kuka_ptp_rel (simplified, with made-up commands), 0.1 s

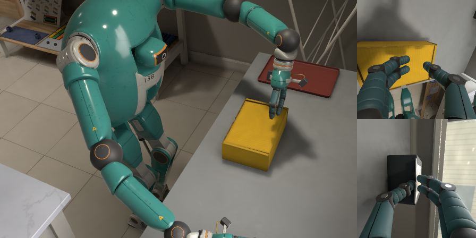R joints 52 49 -37 34 -8 28 68, 736 -462 879, 95 26 -17, 16 6 98, 1, tips 0 -9 145, 12 9 147, -12 9 147. L joints 94 26 -61 51 -85 80 -46, 605 -16 967, 2 -37 -93, 3 -93 37, 26, tips 0 22 145, 12 -21 146, -12 -21 147. Torso joints 471. Base. Camera 836 -963 1835, -39 62 -68, 88 47 -8

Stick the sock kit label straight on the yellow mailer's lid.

R: PTP_REL {A1 0.05, A2 -0.04, A3 -0.02, A4 -0.12, A5 -0.01, A6 0.06, A7 0.00}
R: GRIP(0.0)
L: PTP_REL {A1 0.01, A2 -0.04, A3 0.00, A4 -0.09, A5 0.01, A6 0.00, A7 -0.05}
L: GRIP(25.7)
